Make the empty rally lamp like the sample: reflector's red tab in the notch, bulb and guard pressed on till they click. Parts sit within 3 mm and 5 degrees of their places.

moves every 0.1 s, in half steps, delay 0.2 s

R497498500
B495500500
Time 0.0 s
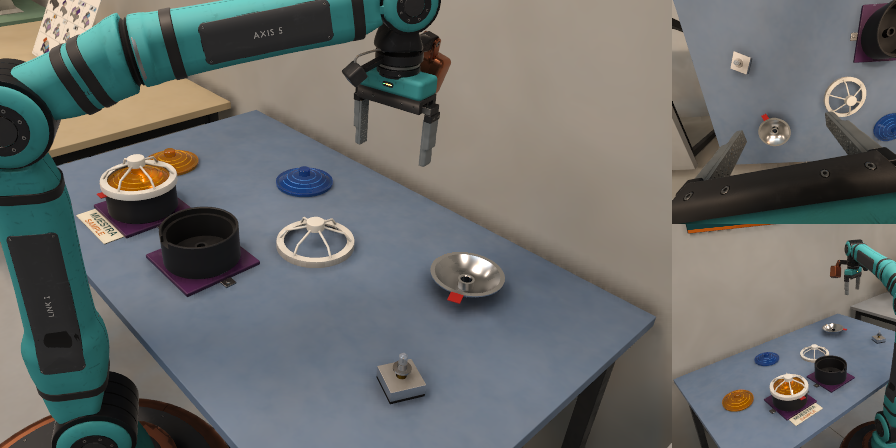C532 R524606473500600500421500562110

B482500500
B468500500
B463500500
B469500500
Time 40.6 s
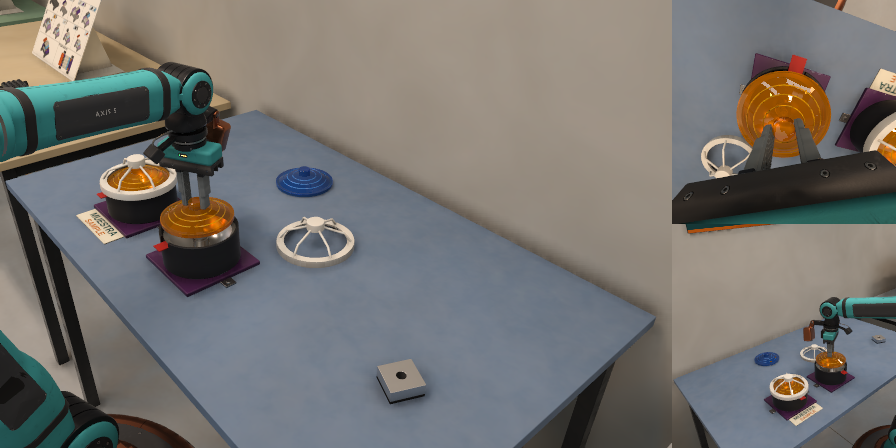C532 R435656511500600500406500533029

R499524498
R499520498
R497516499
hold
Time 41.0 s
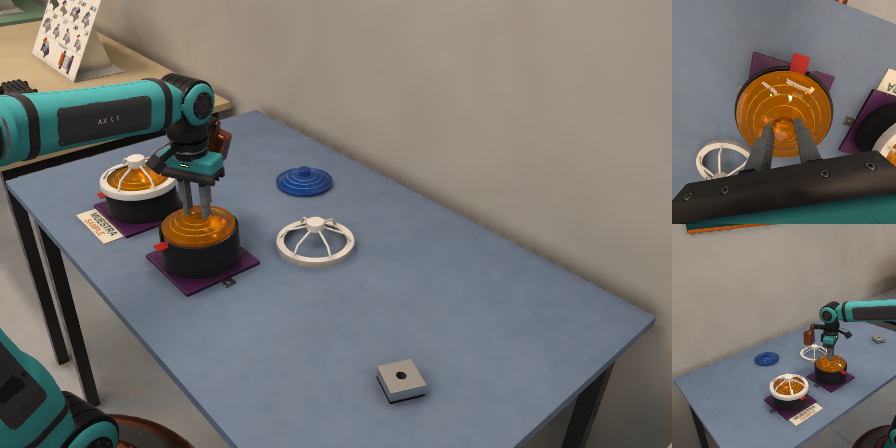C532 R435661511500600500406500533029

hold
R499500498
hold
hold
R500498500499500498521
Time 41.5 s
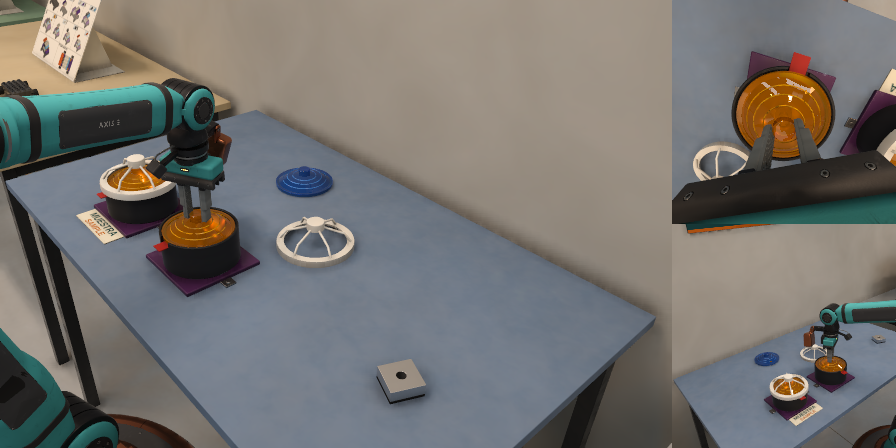C532 R435662511500600500406500533029

hold
R499496498
R499494498500500500500
R499486498
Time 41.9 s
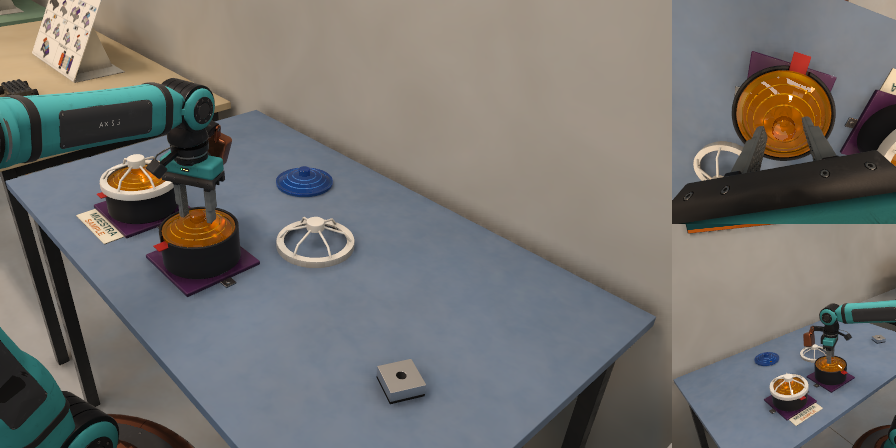C532 R435662511500600500406500533050

R502476499500500500508
R511458502500502500500
R528444507500504500500
R562448519500510500500
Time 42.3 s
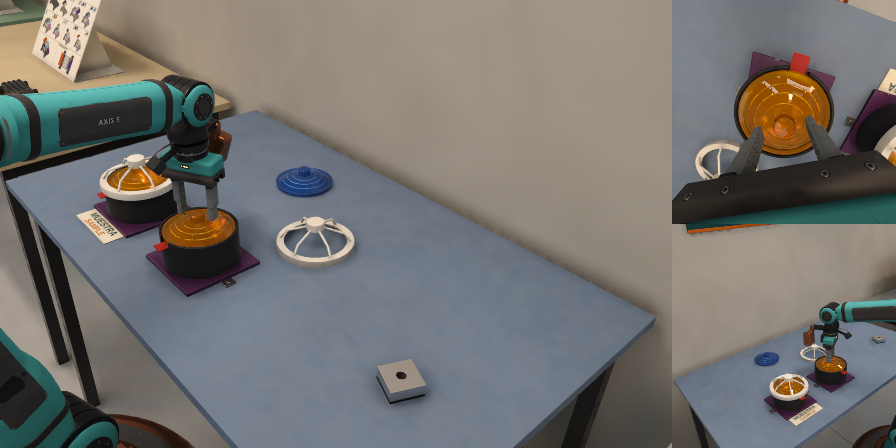C532 R435659511500600500406500533058

R593466528500516500500
R615490534498520501500
R624508536498522501500
R627520536499524498500
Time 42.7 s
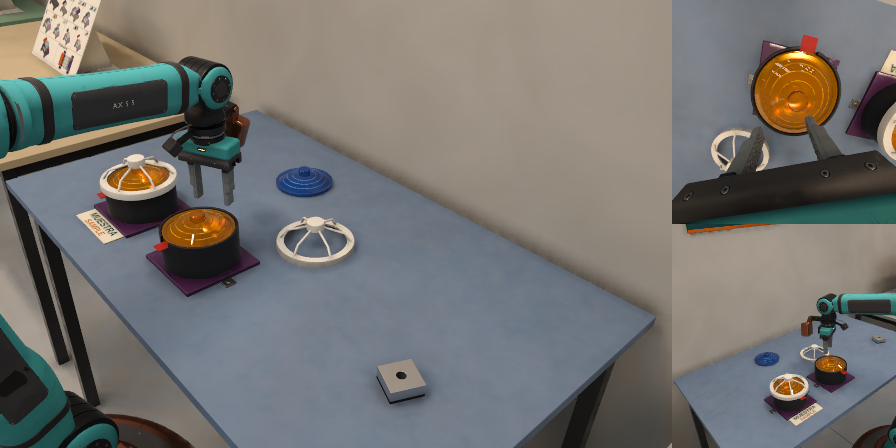C532 R448653515500600500408500540058

R625528535499524498500
R626532534501524497500
R623536534499524498500
R619540533499522498500
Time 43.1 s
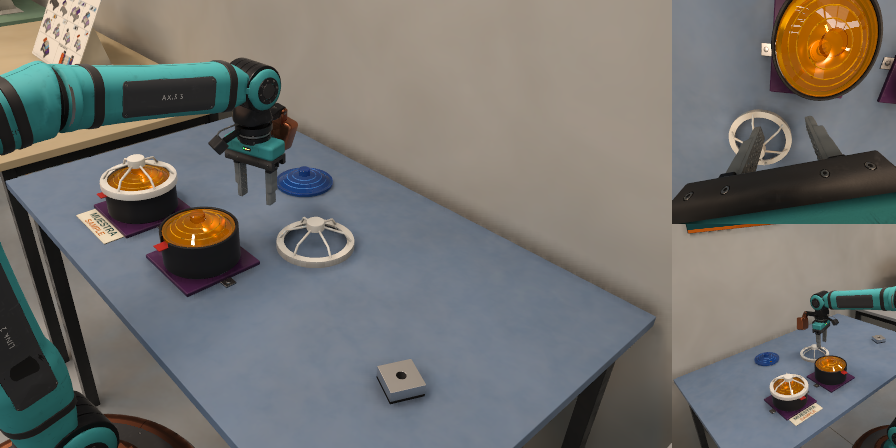C532 R468656521499600499414500552058

R609542531501520497500
R592546526500516497500
R572544519
R545540513
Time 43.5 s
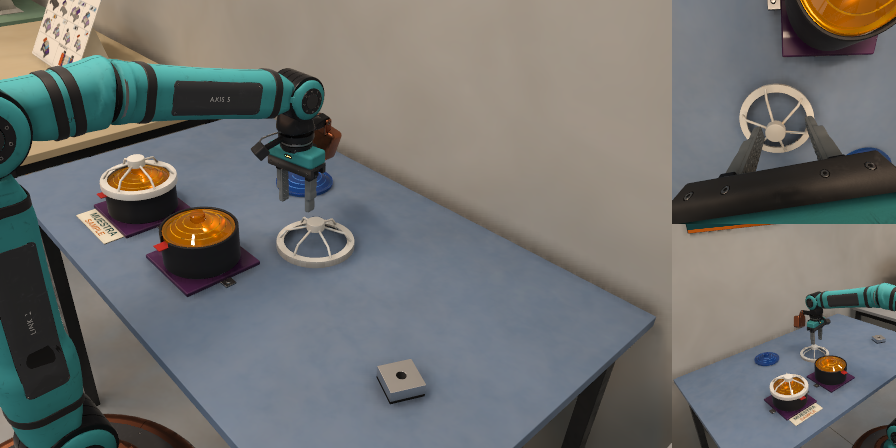C532 R486663527500600499421500561058

R526532507
hold
R503510500
hold
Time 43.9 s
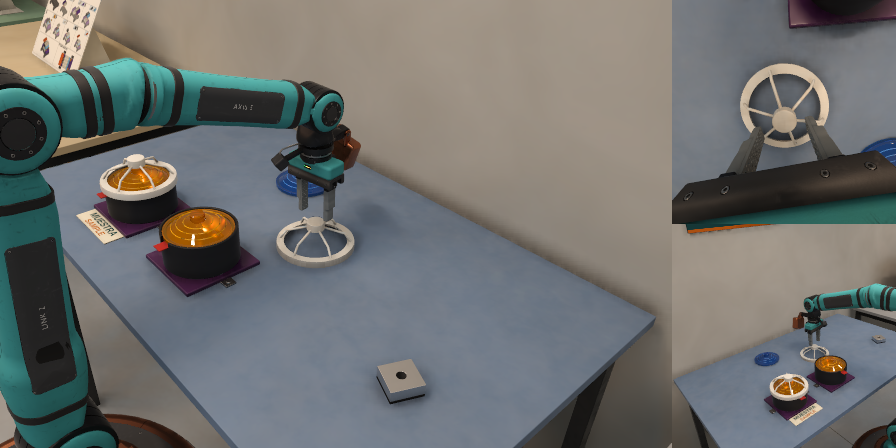C532 R492669528500600499422501563058

hold
hold
hold
R497508500501500502500
R497520500
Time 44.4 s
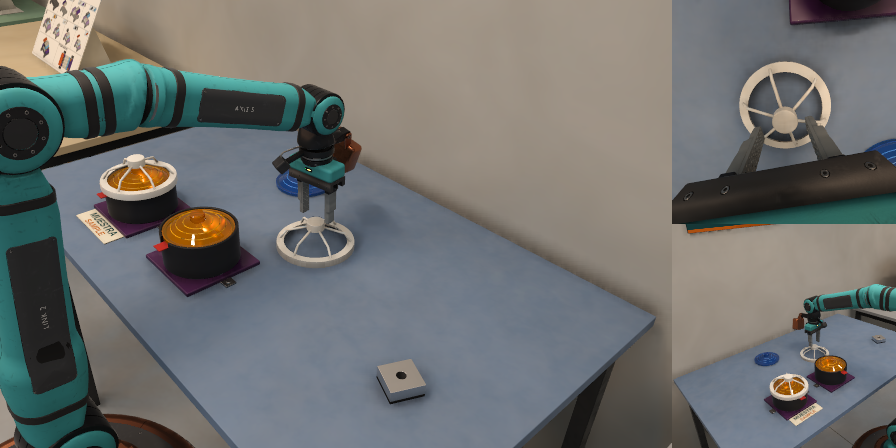C532 R493670528500600499422501563058

R497528500
R497528500
R497518500
hold
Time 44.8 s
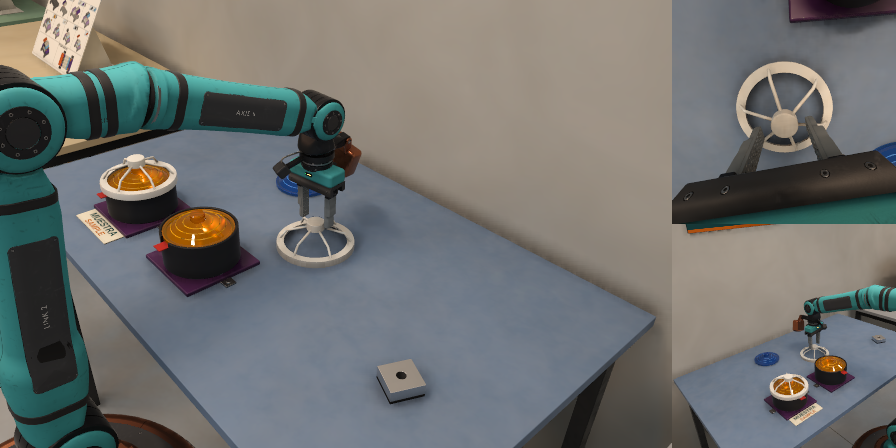C532 R492674528500600500422500563058

hold
R497498500500500500460
R497498500500500500460
R499498498500500500460
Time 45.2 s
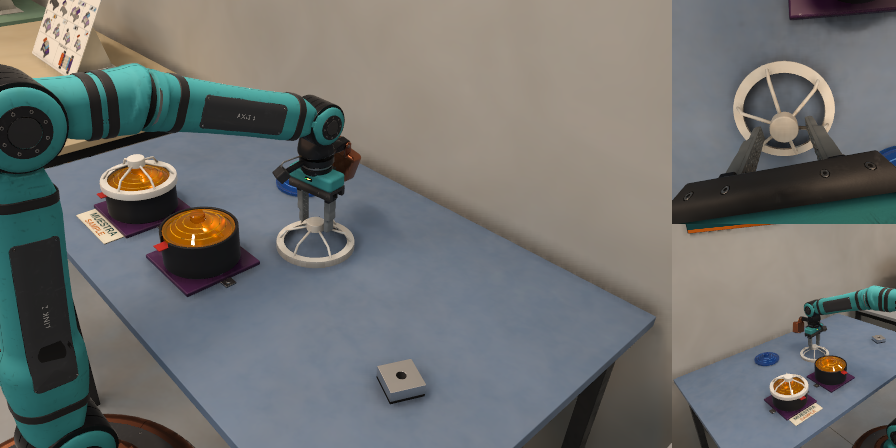C532 R492675529500600500422500563058

R499498498500500500463
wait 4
R499488498
R499474498
R496452498
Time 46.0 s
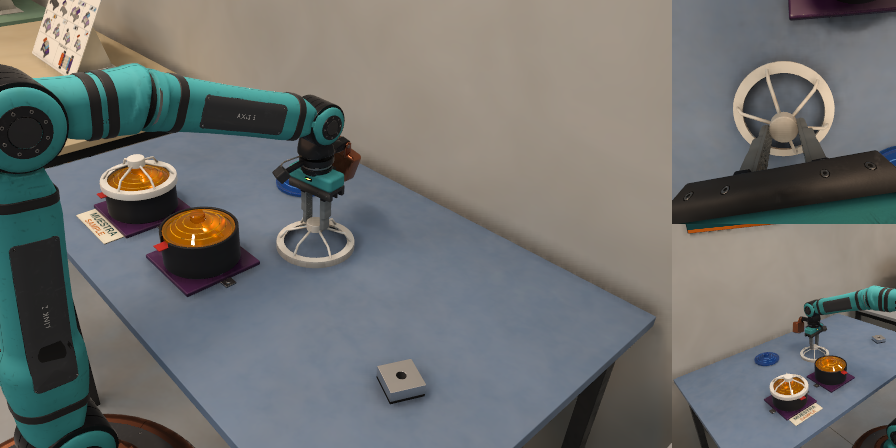C532 R492675529500600500422500563036

R493430498
R482406494500496500500
R467392491500494500500
R445386483500490500500
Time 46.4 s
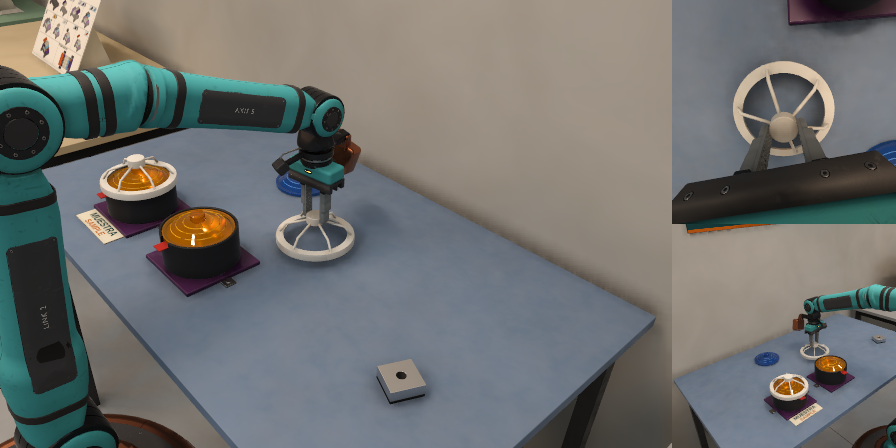C532 R492668528500600500422500563036

R423392477500486500500
R404404470500484500500
R388420466498484501500
R379438463500484503500
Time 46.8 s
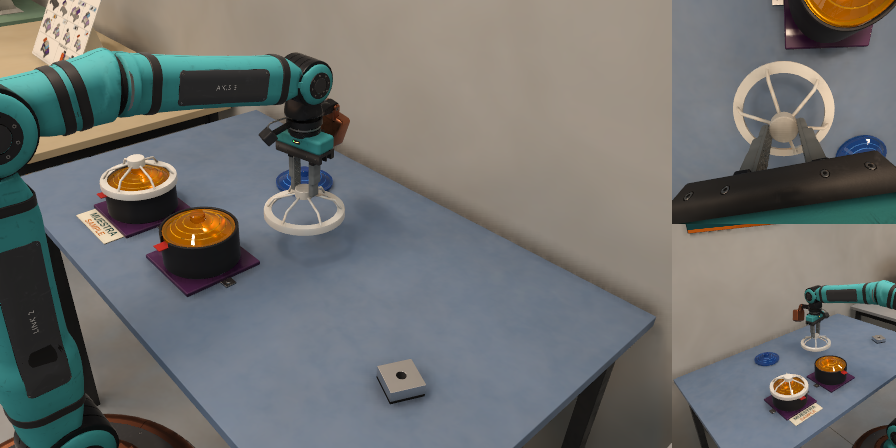C532 R483650526500600500419500558036

R374452462499484503500
R370462459501484502500
R367468459499484503500
R369480460499484503500
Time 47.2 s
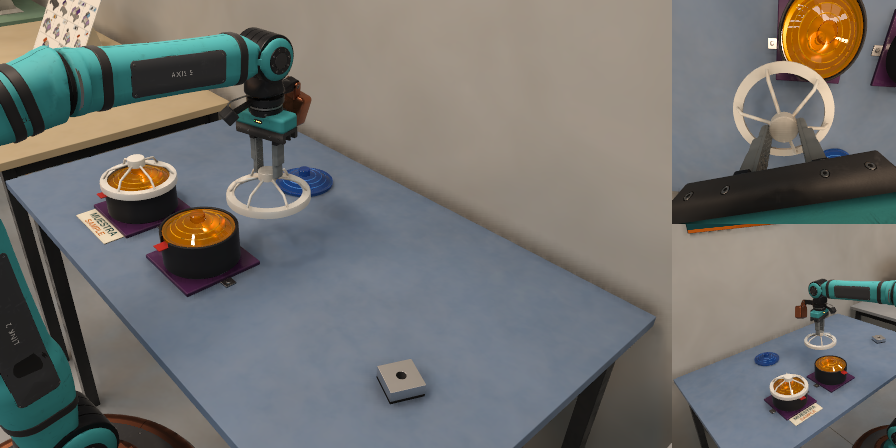C532 R464640520500600499414500550036

R377492462499486503500
R396512468500490500500
R419528475500492500500
R448534483
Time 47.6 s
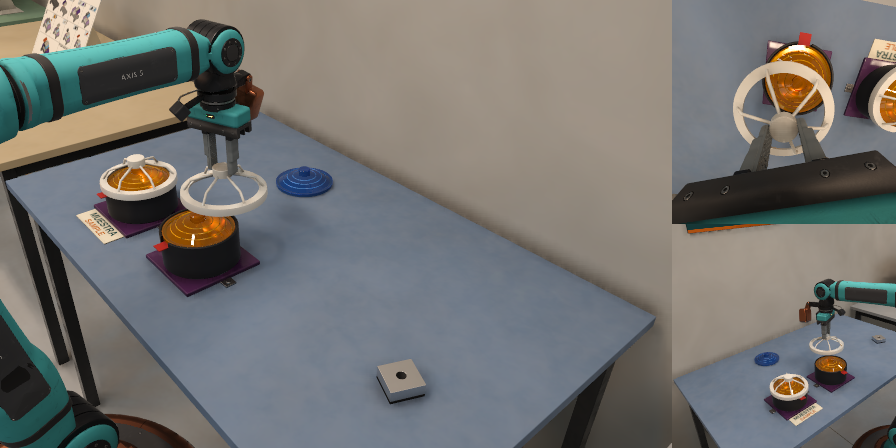C532 R443637514499600499410500543036

R472532491
R487520495501500502500
R495510498
hold
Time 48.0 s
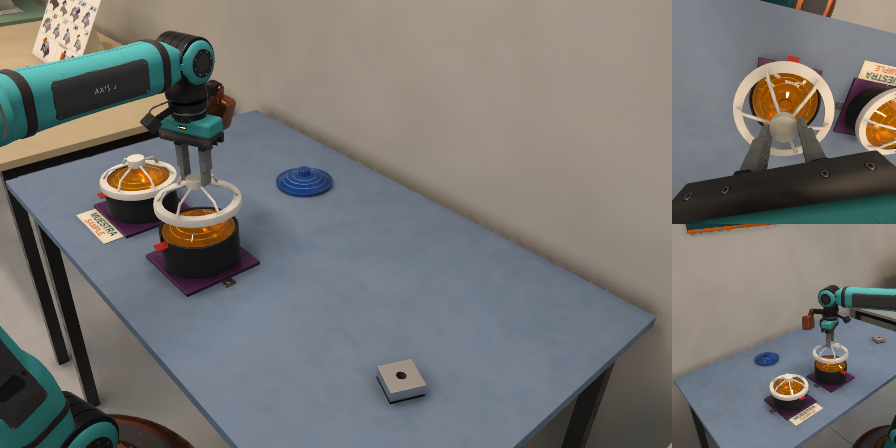C532 R435643512499600499409500541036

hold
hold
R498508496
R500518496
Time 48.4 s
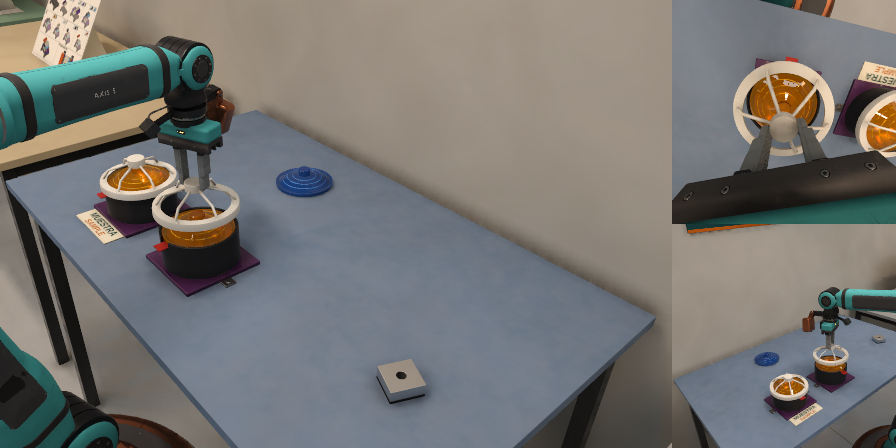C532 R435644512499600499409499541036

R500532496
R501542497
R499540498
R499534498
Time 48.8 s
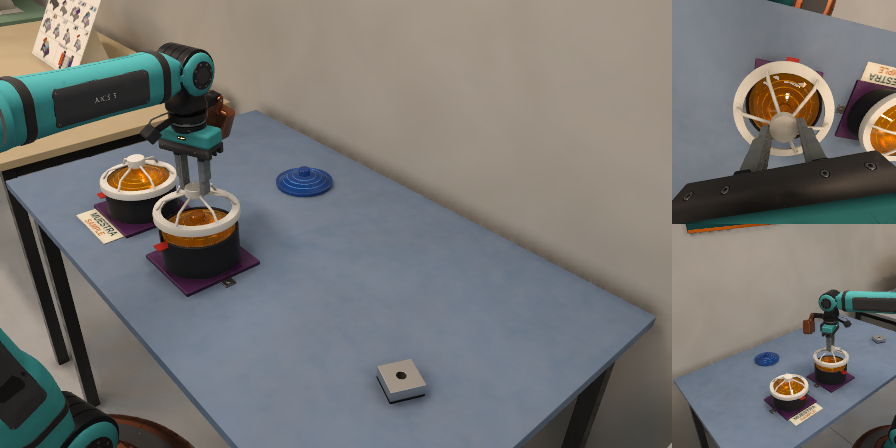C532 R435648511499600499409499541036

R499526498
R499522498
R499518498
R497514499
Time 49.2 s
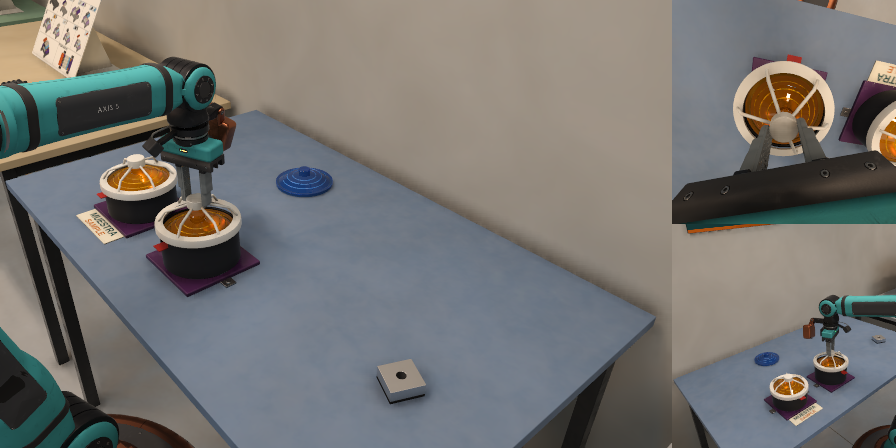C532 R435654511499600499409499541036

hold
hold
hold
R499498498
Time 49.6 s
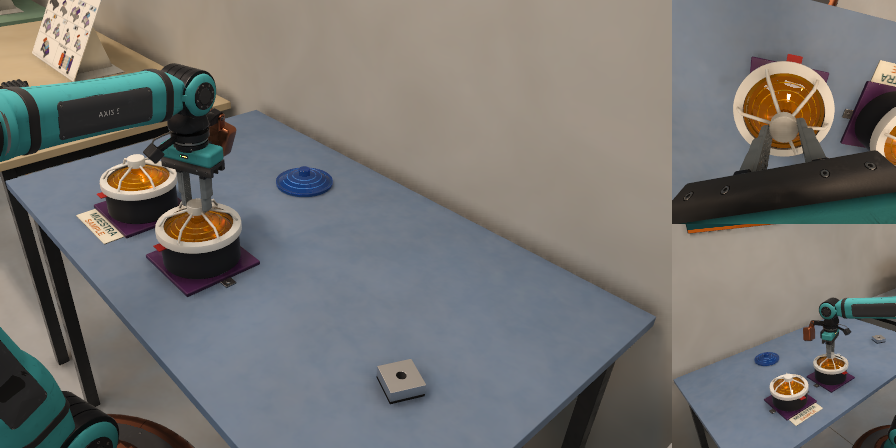C532 R435656511499600499409499541036

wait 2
R499502498
R499508498
R499512498
R499514498
R499518498
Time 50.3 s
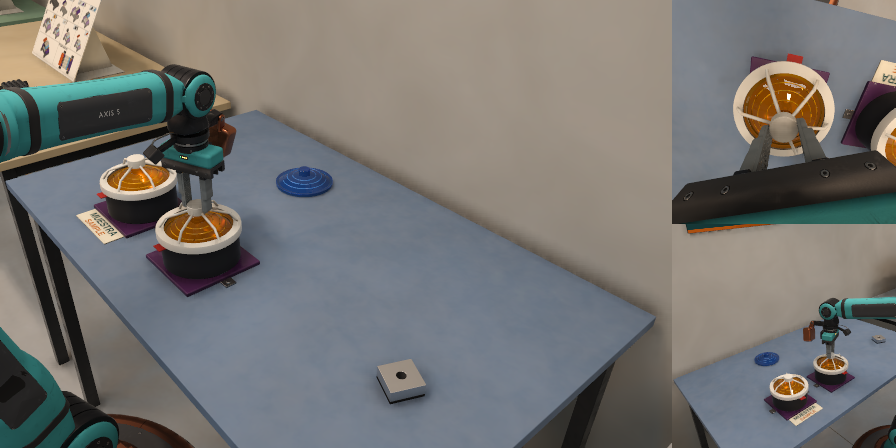C532 R435656511499600499409500541036

R499520498
R499522498
hold
hold
hold
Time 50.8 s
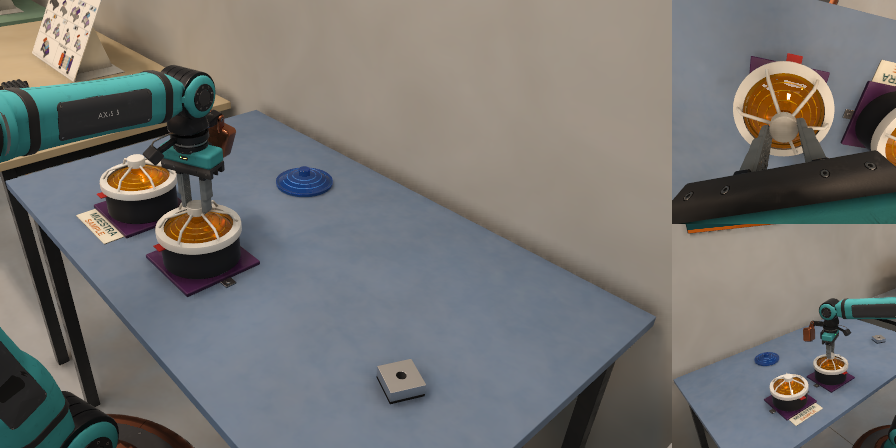C532 R435656511499600499409500541036

R499512498
R499504498
R499496498
R499490498
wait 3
R499492498500500500540
R499492498500500500540
R499488498500500500532
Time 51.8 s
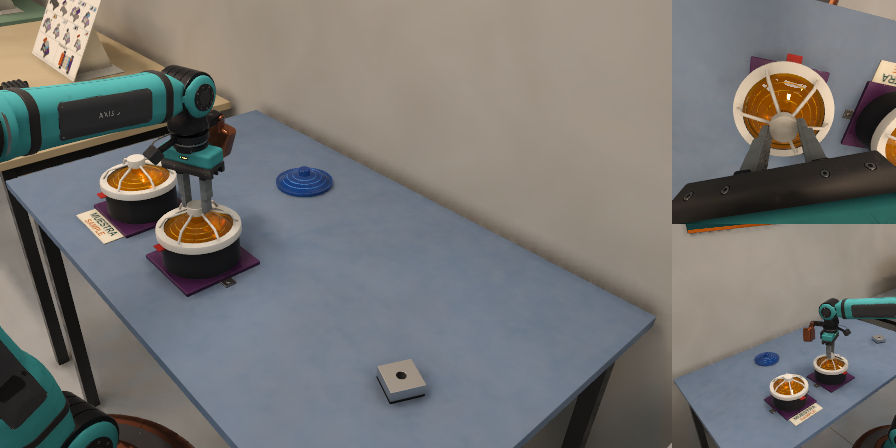C532 R435656511499600499409500541046

R499480498
R499456498
R497430499
R497408499
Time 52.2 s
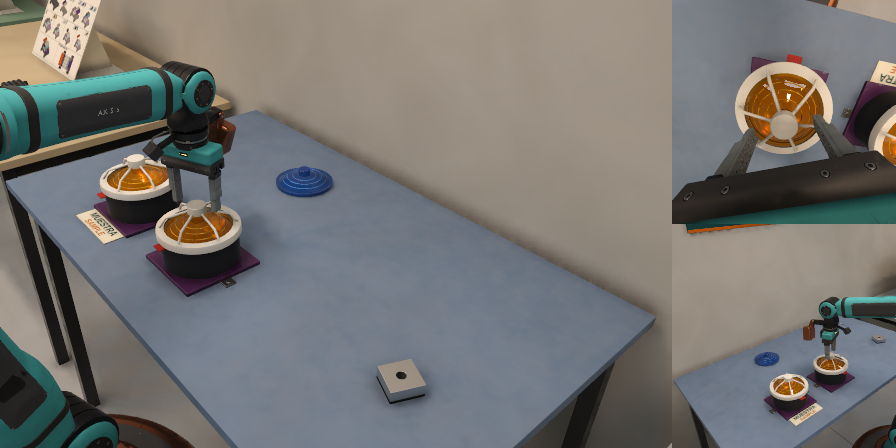C532 R435653511499600499409500541078

R497398499
R499402498
R499416498
R499436498
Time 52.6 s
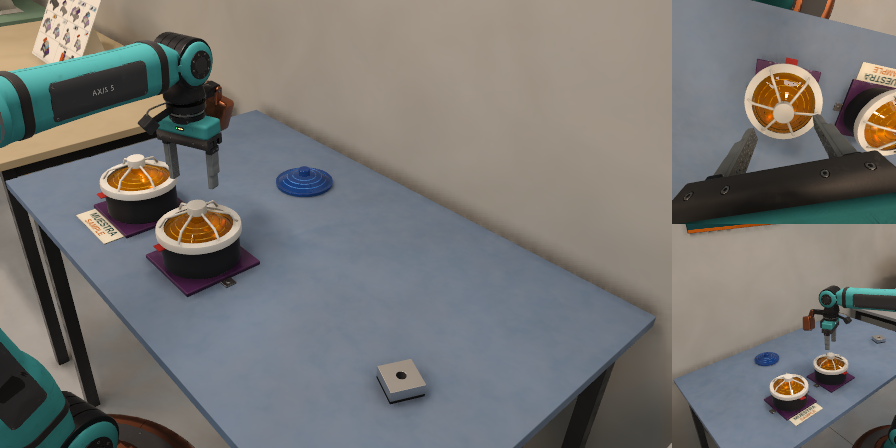C532 R435638511499600499409500541078

R499454498
R499472498
hold
hold
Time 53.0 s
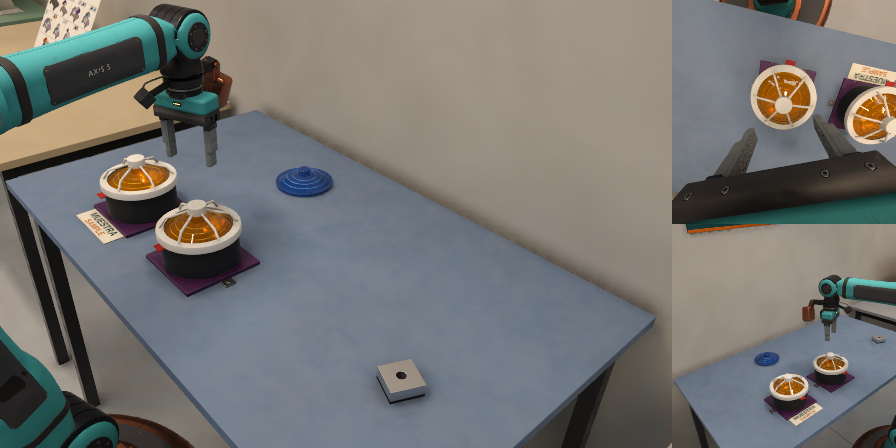C532 R435629511499600499409500541078

hold
hold
hold
hold
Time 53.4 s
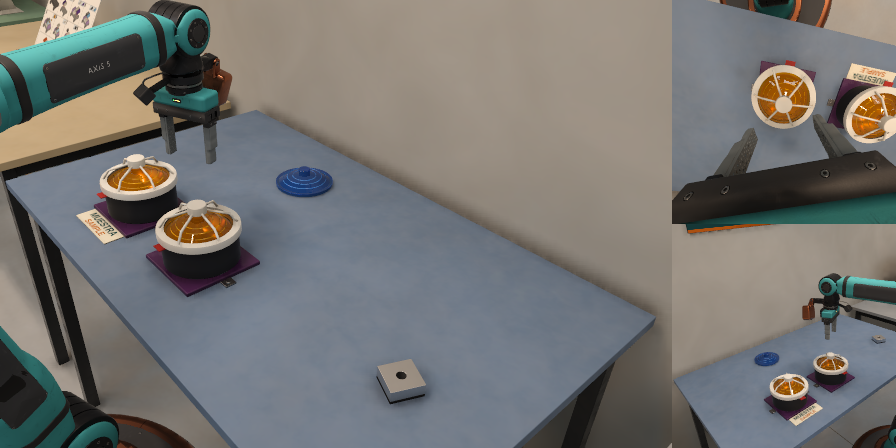C532 R435629511499600499409500541078

hold
hold
hold
hold
